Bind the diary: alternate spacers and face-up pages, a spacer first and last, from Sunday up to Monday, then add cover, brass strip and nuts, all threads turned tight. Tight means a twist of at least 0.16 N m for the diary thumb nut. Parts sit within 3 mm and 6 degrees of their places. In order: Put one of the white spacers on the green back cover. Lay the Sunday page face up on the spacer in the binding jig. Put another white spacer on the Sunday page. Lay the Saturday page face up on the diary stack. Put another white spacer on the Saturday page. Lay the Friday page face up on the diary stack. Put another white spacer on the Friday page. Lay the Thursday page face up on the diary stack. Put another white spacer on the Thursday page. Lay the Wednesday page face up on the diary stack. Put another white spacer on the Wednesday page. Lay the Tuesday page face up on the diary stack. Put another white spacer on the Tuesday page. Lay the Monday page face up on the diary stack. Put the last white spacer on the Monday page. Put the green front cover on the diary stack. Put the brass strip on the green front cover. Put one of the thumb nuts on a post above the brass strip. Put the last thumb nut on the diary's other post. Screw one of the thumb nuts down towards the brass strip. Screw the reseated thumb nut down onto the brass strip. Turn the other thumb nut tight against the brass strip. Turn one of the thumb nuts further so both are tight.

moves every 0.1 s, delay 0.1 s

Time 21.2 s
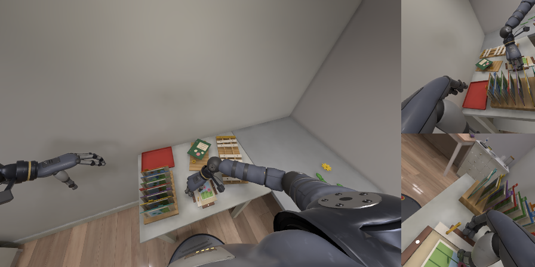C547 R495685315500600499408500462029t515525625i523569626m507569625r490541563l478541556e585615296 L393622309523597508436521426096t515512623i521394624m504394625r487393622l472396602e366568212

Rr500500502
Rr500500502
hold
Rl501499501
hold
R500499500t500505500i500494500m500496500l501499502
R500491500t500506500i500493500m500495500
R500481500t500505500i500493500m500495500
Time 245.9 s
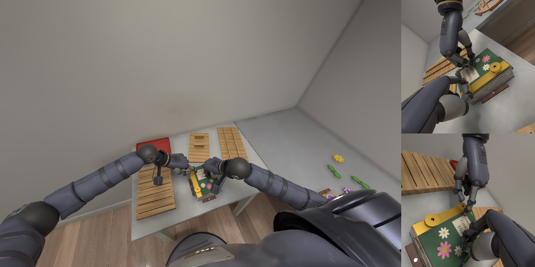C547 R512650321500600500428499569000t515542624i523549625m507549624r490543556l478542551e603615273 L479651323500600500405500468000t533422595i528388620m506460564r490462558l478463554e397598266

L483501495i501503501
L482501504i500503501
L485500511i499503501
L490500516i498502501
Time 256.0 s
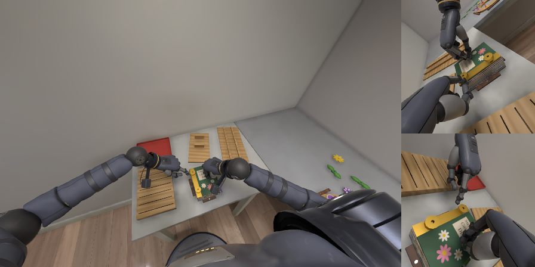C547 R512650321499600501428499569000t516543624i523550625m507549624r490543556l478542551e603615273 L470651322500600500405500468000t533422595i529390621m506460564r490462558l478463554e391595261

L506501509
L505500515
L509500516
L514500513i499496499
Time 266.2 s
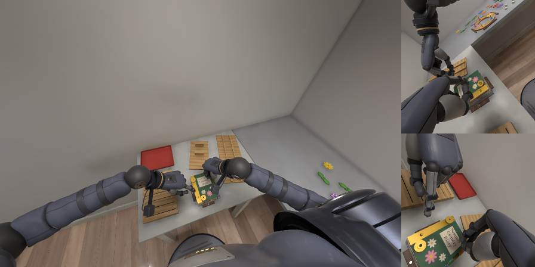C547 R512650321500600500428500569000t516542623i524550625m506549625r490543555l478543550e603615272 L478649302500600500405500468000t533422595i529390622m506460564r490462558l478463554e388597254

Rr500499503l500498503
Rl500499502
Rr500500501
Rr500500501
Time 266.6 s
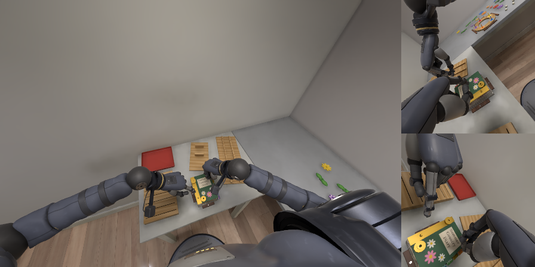C547 R512652321500600500428500569000t515541623i524550626m506549625r490541559l478540554e603616272 L478651301500600500405500468000t533422595i529390622m506460564r490462558l478463554e388598254

hold
Lt499508509i498501500m500500501
Rt501503499 Lt496530524i493502501m500499504r500500502
Ri499498499m500499499 Lt489567530i490503502m500499506r500499504l500500501
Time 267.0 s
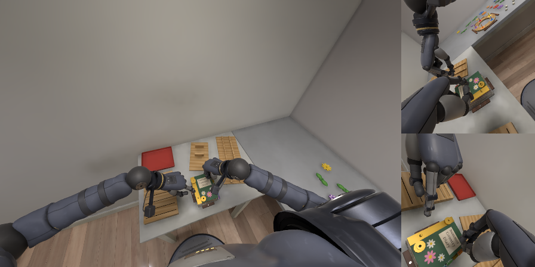C547 R512652321500600500428500569000t515541623i524550626m506549625r490541560l478540554e603616272 L478651302500600500405500468000t533427601i527391622m506460564r490462558l478463554e388598254

Lt487572519i491504502m500498508r500498506l501500502
Lt486558503i493503501l501499504
Lt492531496m500498504r500499503
Lt496513497
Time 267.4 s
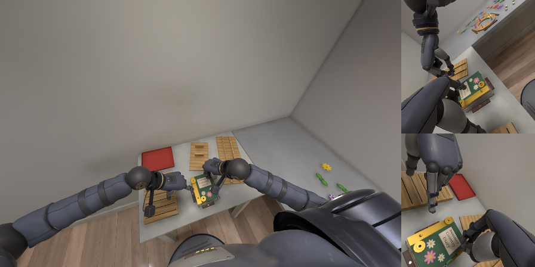C547 R512652321500600500428500569000t516541623i523550625m506549624r490541560l478540554e603616272 L478651302500600500405500468064t518505625i516394624m506458573r490460564l479462558e388598254

Lr500500501
Rt501502499i500499499m501500500 L501500500500499500500t499494501i500505502l500499501
R503500502498501503500t500496501i501505501m501507502r500500502l501500502 L501500500500496500500t499487501i500512502
R507500504495503508500t500485501i503516501m501517501r500498503l500500503 L503501500500492500500t499485501i500511501
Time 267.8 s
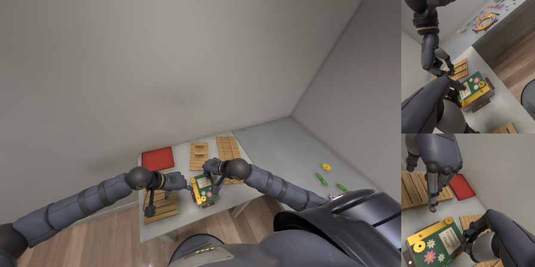C547 R512652321499600500428500569000t516541623i524551625m506549624r490541560l478540555e603616272 L479651302500600500406500467066t515508624i515397625m506457574r490460566l479461559e388598254

R511500506492504512500t500480501i501518501m501518501r500498504l500500503 L504502500500486500500t500488500i500512500
R514500508490505515500t500484500i500517499m500517500r500499503 L506502500500481500500t500489500i500511500
R516500510489506517500t499491500i498509499l500500501 L507502500501479500500t500488500i500512500
R517500510489506518500t499497500r500501501l500500501 L507503500501478500500t500488500i500511500
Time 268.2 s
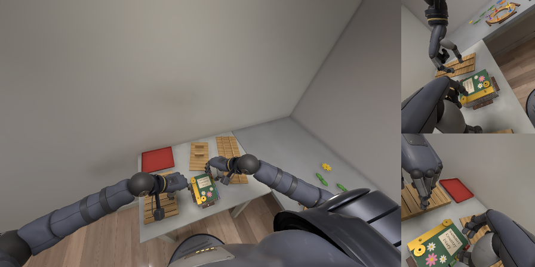C547 R517652323480597488433496574033t516522624i525571626m507570626r490540565l478540558e610610270 L480651302500600500415500447040t515491625i515414626m506457574r490460566l479461559e390602251

R517500510489506519500r500501501 L507503500500478500500t500490500i500511500
R516501509488506519500i500501500r500500501l500499501 L507503501500478500500t501497500i501504500
R516501510488506519500 L507503501500478501500i500503500
R517501510488507519500l501499501e506492494 L507504500500478501500t500499499i500504499
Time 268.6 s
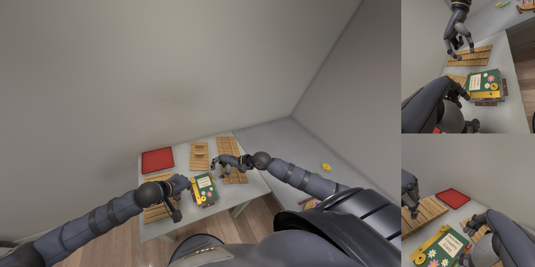C547 R523651327454585475442492581038t515520624i524573625m507573625r490540566l478540559e619600269 L483653302500600500437500422025t515481625i515425626m506457574r490460566l479461559e396610246

R517502510488507518500e498507485 L508504500500478500500t500492498i500511498m500500498r500499498l500500498
R515502508488507519500 L509504500501478500500t500497500i500503500m501500500r500499500l501500500
R514501508488506519500 L510505500501478500500t501492499i501507499m500500499r500500499l500500499
R515501508488506519500 L512506501500478500500t500503501i500496501m500499502r500500501l500500501
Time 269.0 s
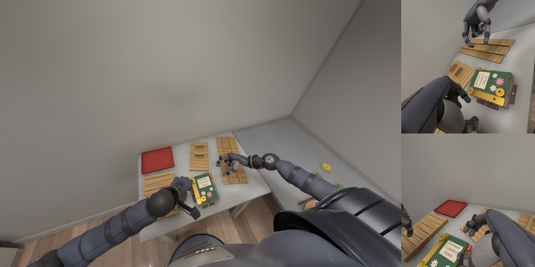C547 R529652331430564468453492588038t515520624i524573625m507573625r490540566l479539560e619601264 L487655302500600500466500406018t515477624i515431625m506457573r490459565l479461559e406619242

R515502509488506519500 L515508501500478501500e535517498
R514503509489506519500 L517510501500478501500t499505501i499495501e537515499
R514502508489506518500 L519511501500478500500
R513502506490505516500 L519510502500478500500
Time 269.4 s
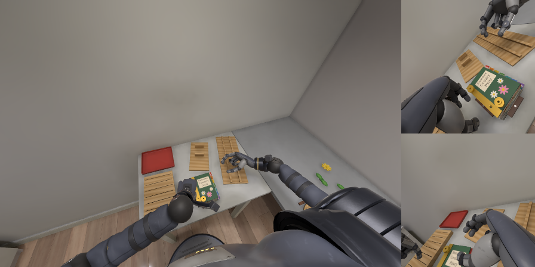C547 R535651335413536467463495593038t515520624i524573625m507573625r490540566l479539560e611611258 L493658303500600500498500400022t515479624i515428626m506456574r490459566l479461559e420627241

R509501505492504512500 L519510501500478501500
R506501504494503508500 L518510501500479501500
R503501502497501504500 L518510501500480500500
L515511501501482500500
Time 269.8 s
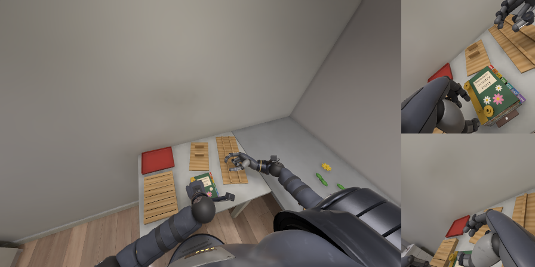C547 R538651337407518469468500595038t515520624i524573625m507573625r490540566l479539560e606615257 L501663303500600500530500405023t515480625i515427626m506456575r490459566l479461559e438631239

R499499500500500500500 L510514500501488500500e519500501
L505515500500494500500e505499506
L501509501e499499505
hold
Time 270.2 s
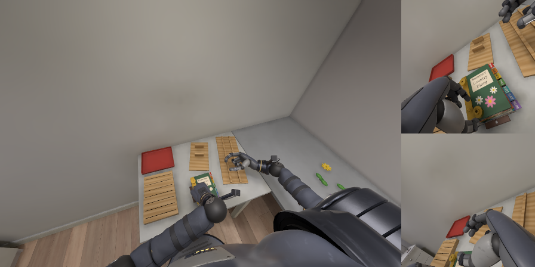C547 R538651337407517469468500595038t515520624i524573625m507573625r490540566l479539560e606616258 L505668304500600500545500411023t515480625i515427626m506456575r490459566l479461559e447632239

R500500500
hold
hold
hold
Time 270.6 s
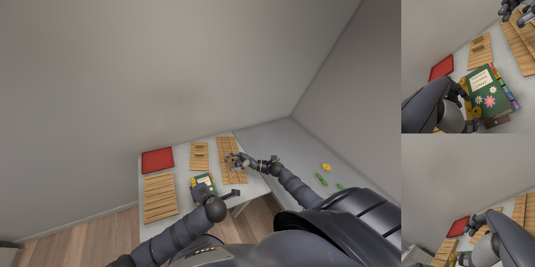C547 R538651337407517469468500595038t515520624i524573625m507573625r490540566l479539560e606616258 L505668304500600500545500410023t515480625i515427626m506456575r490459566l479461559e447632240

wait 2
L499500499
hold
L500499499
hold
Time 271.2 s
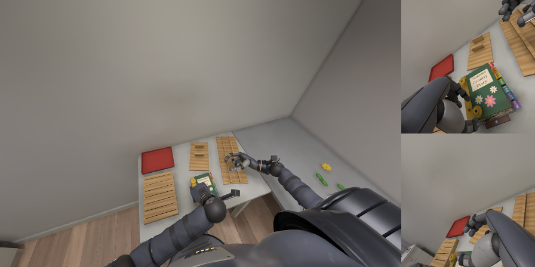C547 R538651337407517469468500595038t515520624i524573625m507573625r490540566l479539560e606616258 L505668303500600500544500410023t515480625i515427626m506456575r490459566l479461559e447632240

hold
L500501500
L500506500502500501500
L499511499503500502500
L499513499503500501500
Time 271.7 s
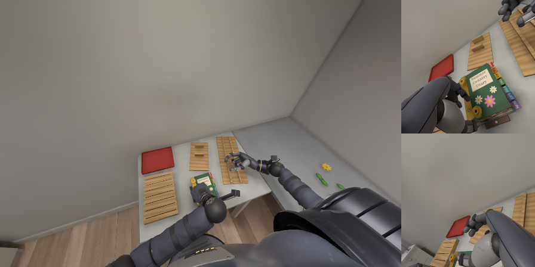C547 R538651337407517469468500595038t515520624i524573625m507573625r490540566l479539560e606616257 L505669303499600501544501410023t515480625i515427626m506456575r490459566l479461559e447632239

L500512499
L500511499
L499510500
hold
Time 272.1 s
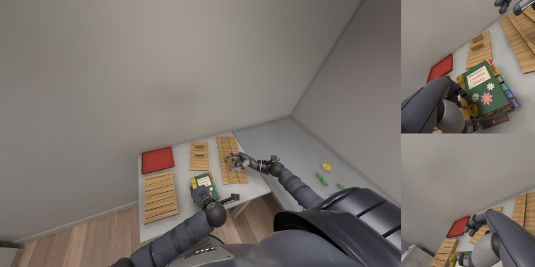C547 R538651337407517469468500595038t515520624i524573625m507573625r490540566l479539560e606616258 L505674303498600504544504411023t515480625i515427626m506456575r490459566l479461559e447632238

L500502500
Lt500495500i500504500
Lt500487500i500512500
Lt500487500i501513500
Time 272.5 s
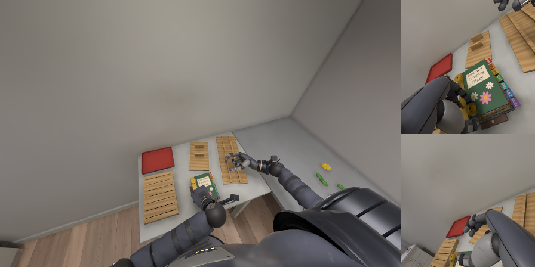C547 R538651337407517469468500595038t515520624i524573625m507573625r490540566l479539560e606616258 L505675304498600505544505411020t515477625i515428626m506456575r490459566l479461559e447632238

Lt500496499i501507499m500500499
Lt501493498i502511497m500500497r500500498l500500498
Lt501488496i502514495r500500497l501500497
Li502513496m500500497
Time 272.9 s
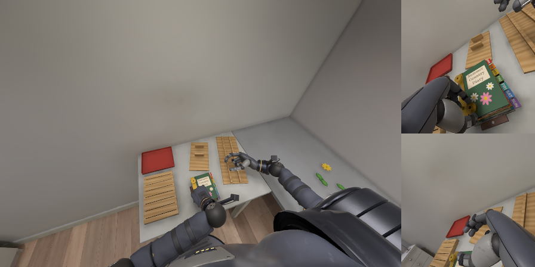C547 R538651337407517469468500595038t515520624i524573625m507573625r490540566l479539560e606616258 L505675304498600505544505411010t515470624i515434626m506456573r490459564l478461558e447632238

Lm500500497r500500497l501499497
Lt501489497m500500497r500500497
Lm500500497l500500498
Lm500500497r499500497l500500498
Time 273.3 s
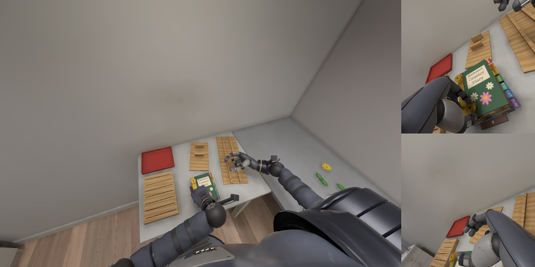C547 R538651337407517469468500595038t515520624i524573625m507573625r490540566l479539560e606616258 L505675304498600505544505411009t515469624i515435625m506456569r491460561l479460555e447632238

L500501499
L500498499m500500497r500499497l500499498
L500495500
L499491502t502489497i501512497m500500497l500499498
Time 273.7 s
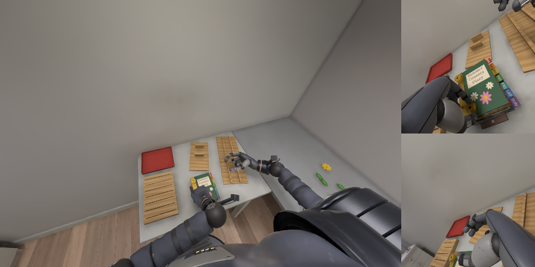C547 R538651337407517469468500595038t515520624i524573625m507573625r490540566l479539560e606616257 L505675303498600504544504411009t515469624i515435625m506456565r490459558l479459552e447632238

L499489503m500499498r499499499
L499489504
L499491505e500498508
L500494503r500499499
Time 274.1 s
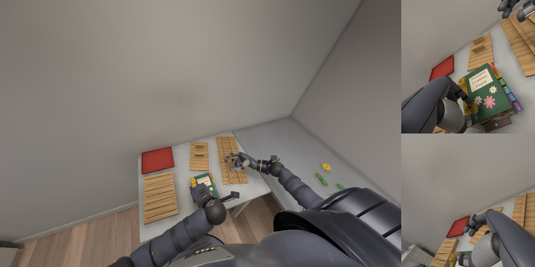C547 R538651337407517469468500595038t515520624i524573625m507573625r490540566l479539560e606616258 L505671305498600504545504411009t516469624i515435625m506455563r490458556l478459551e447632239

hold
hold
hold
R492500497 L495499501499497498500
R484500496 L490497503497493495500
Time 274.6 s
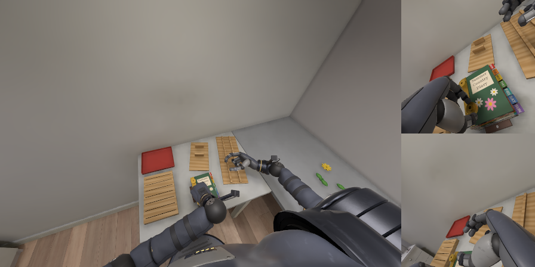C547 R538651337407517469468500595038t515520624i524573625m507573625r490540566l479539560e606616258 L505670305498600504544504411009t516469624i515435625m506455563r490457556l478459551e447631240

R479501494 L484496504494488491500
R477501494 L480495504492485487500
R476500493e496503498 L477495504491483485500
R476500493e496503499 L476494505491482485500
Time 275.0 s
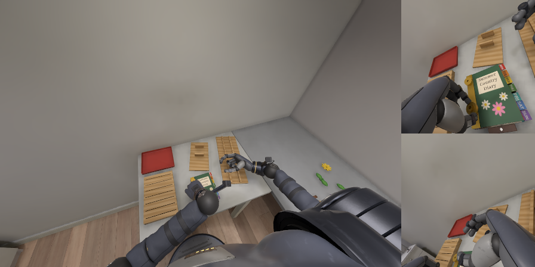C547 R530651335407517469468500595038t515520624i524573625m507573625r490540566l479539560e604617256 L499668306511599497558491419009t516469624i515435625m506455563r490457556l478459551e445632238

R477501493 L476494505491482485500
R476501494 L476495505491482485500
R474501494 L476495504491482485500
R471501492 L476496504491483484500e490500498
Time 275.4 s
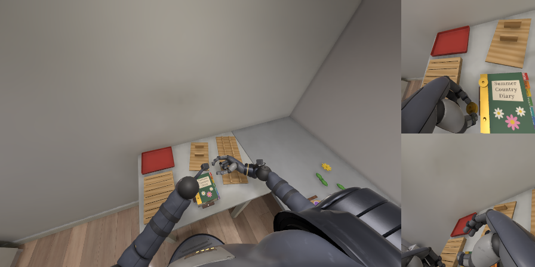C547 R520652332407517469468500595038t515520624i524573625m507573625r490540566l479539560e601619255 L490666308535593490572466439009t516469624i515435625m506455563r490457556l478459551e444633234

R468502492 L476496504492483483500e478498502
R464503491 L475496504493484482500e472497501
R462505491 L476497503493485481500e470497497
R462505491 L477498503494486480500e468496495
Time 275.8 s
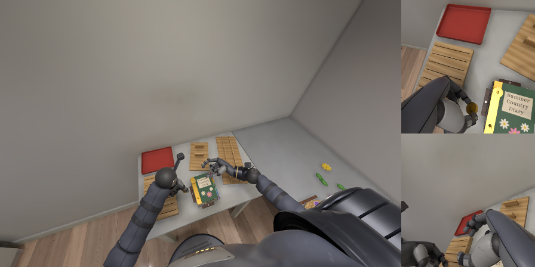C547 R506653329407517469468500595038t515520624i524573625m507573625r490540566l479539560e596623255 L481664310560580491572441464009t516469624i515435625m506455563r490457556l478459551e437632234

R462504490 L478498503495487479500e472496490
R462504490 L479499502496488478500e483498485
R462504491 L480500502497489477500
R463505491 L480501502497489477500
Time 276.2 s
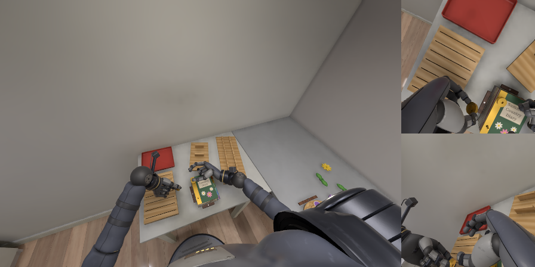C547 R490655325407517469468500595038t515520624i524573625m507573625r490540566l479539560e588627256 L472662311582557500556419482009t516469624i515435625m506455563r490457556l478459551e426631230

R466505491 L481501502498490477500
R470505491e484506503 L482501501499490476500
R474504492 L482501502499490476500
R479503493 L483502502499490477500
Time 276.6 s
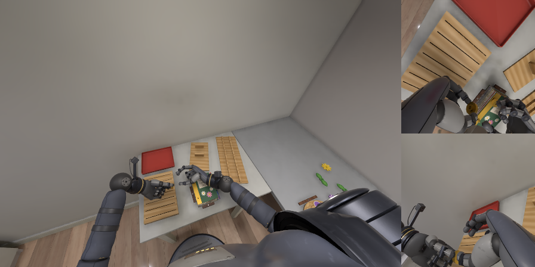C547 R475657321407517469468500595038t515520624i524573625m507573625r490540566l479539560e580630257 L464661313596525513526404491009t516469624i515435625m506455563r490457556l478459551e426632223

R482503494 L484502501499490478500
R485503495 L486502501499491479500t500488497r500499500e500500495
R491502497 L489501501499493483500e494499497
L491500501500495488500e495499498
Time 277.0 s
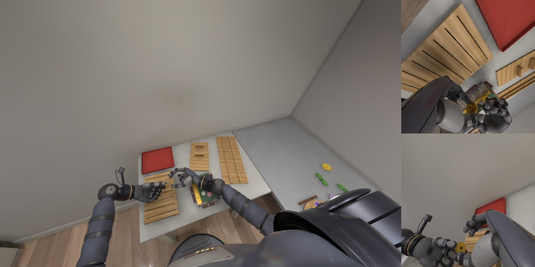C547 R467658318407517469468500595038t515520624i524573625m507573625r490540566l479539560e574632257 L457661314596493527494400494009t516469624i515435625m506455563r490457556l478459551e427632221

L495500500500497494500
L499500500
hold
hold
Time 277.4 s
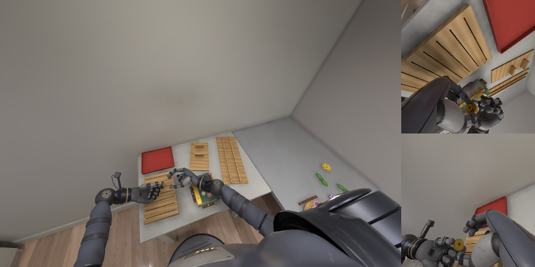C547 R466658318407517469468500595038t515520624i524573625m507573625r490540566l479539560e574632257 L455660315593482532483402494009t515469624i515435626m506455563r490457556l478459551e426632220

hold
hold
R495501498
R490502496
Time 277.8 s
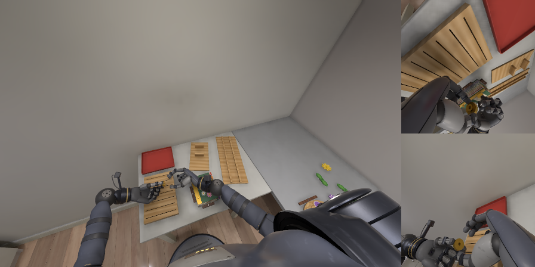C547 R466659318407518469468500595038t515520624i524573625m507573625r490540566l479539560e574632257 L455660315593483531484402494009t515469624i515435626m506455563r490457556l478459551e426632220

R488502496
R489502496
R490501497
R491501497
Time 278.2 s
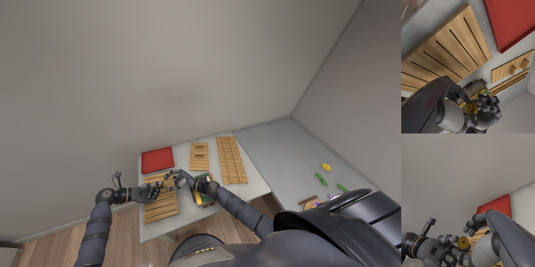C547 R461659316407517469468500595038t515520624i524573625m507573625r490540566l479539560e571633256 L455660315593483531484402494009t515469624i515435626m506455563r490457556l478459551e426632220

R495501498
hold
R500500500
Rt500508500i500492500m500491500
Rt500512500i500488500m500488500
